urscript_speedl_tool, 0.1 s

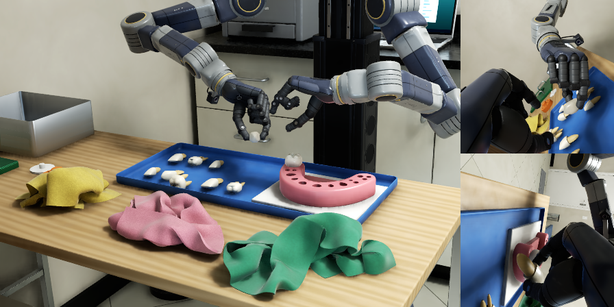R 37 462 1439, 3 64 -77, 100 3 7, 10, tips 15 29 124, 15 64 125, 7 44 65, -10 41 57, -22 41 52. L 97 404 1374, -63 76 13, 61 60 -53, 22, tips 15 -21 125, 15 -73 126, 6 -43 74, -10 -41 66, -21 -39 59. Base. Camera 560, -1 33 94, 100 4 0

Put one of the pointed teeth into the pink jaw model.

speedl(in_tool([-0.042, -0.008, -0.068, -0.28, -0.19, -0.42]), a=5) # right
rq_move(255) # right
set_thumb([0.000, 0.000, 0.000]) # right
set_index([0.000, 0.000, 0.000]) # right
set_middle([0.000, 0.000, 0.000]) # right
set_ring([0.000, 0.000, 0.000]) # right
set_little([0.000, 0.000, 0.000]) # right
speedl(in_tool([0.005, -0.084, 0.009, 0.71, 0.03, 0.12]), a=5) # left
rq_move(197) # left
set_thumb([0.000, 0.000, 0.000]) # left
set_index([0.000, 0.000, 0.000]) # left
set_middle([0.000, 0.000, 0.000]) # left
set_ring([0.000, 0.000, 0.000]) # left
set_little([0.000, 0.000, 0.000]) # left
set_base([0.000, 0.000, 0.00])
